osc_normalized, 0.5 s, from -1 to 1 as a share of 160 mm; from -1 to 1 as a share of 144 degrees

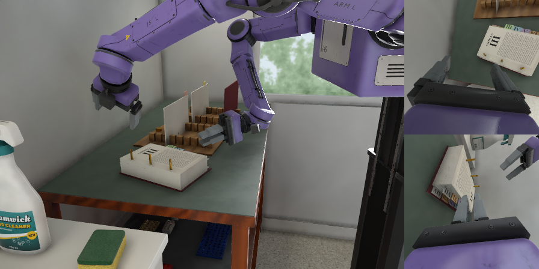R 466 -67 92, 88 42 -21, 16 17 97, 15. L 688 51 209, 21 -62 -76, -87 24 -44, 94. Base. Camera 464 862 436, 1 -94 -34, -100 0 -1

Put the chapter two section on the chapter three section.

[0.125, -0.542, 0.401, -0.069, 0.137, -0.142, 0.68, 0.000, 0.000, 0.000, 0.000, 0.000, 0.000, -1.00, 0.000, 0.000, 0.000]
